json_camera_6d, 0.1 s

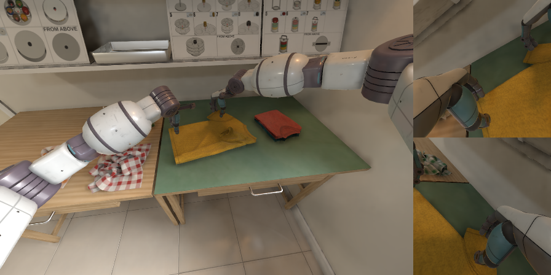R 68 -156 840, 0 71 71, -56 -59 59, 46, tips 21 25 153, 30 91 155, 5 92 155. L -163 -57 727, 0 70 72, 31 68 -66, 46, tips 22 -25 153, 30 -91 154, 6 -91 154. Base. Head -9 46. Camera 1321, 0 -70 -72
{"right": {"position": [0.068, -0.156, 0.840], "rotation": [-0.830, 0.395, -0.394, -0.558, -0.587, 0.587], "gripper": 0.046, "thumb": [0.021, 0.025, 0.153], "index": [0.030, 0.091, 0.155], "middle": [0.005, 0.092, 0.155]}, "left": {"position": [-0.163, -0.057, 0.727], "rotation": [0.952, -0.219, 0.214, 0.306, 0.684, -0.662], "gripper": 0.046, "thumb": [0.022, -0.025, 0.153], "index": [0.030, -0.091, 0.154], "middle": [0.006, -0.091, 0.154]}, "base": [0.000, 0.000, 0.000], "head": [-0.150, 0.799]}

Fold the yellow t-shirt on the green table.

{"right": {"position": [0.063, -0.159, 0.850], "rotation": [-0.837, 0.387, -0.386, -0.547, -0.592, 0.592], "gripper": 0.046, "thumb": [0.021, 0.025, 0.153], "index": [0.030, 0.092, 0.155], "middle": [0.006, 0.092, 0.155]}, "left": {"position": [-0.169, -0.057, 0.737], "rotation": [0.952, -0.220, 0.214, 0.307, 0.684, -0.662], "gripper": 0.045, "thumb": [0.022, -0.025, 0.153], "index": [0.030, -0.091, 0.154], "middle": [0.006, -0.091, 0.155]}, "base": [0.000, 0.000, 0.000], "head": [-0.152, 0.799]}
